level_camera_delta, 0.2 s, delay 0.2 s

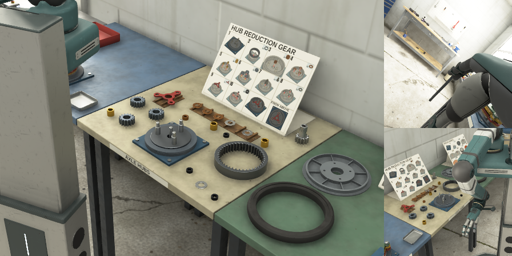R -567 946 1522, -38 88 30, -63 -48 61, 96, tips 15 -12 123, 21 106 124, 4 106 125. Base. Camera 1084, 2 54 84, 100 -3 0

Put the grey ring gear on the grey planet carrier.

R500500500500500500500 B553496404
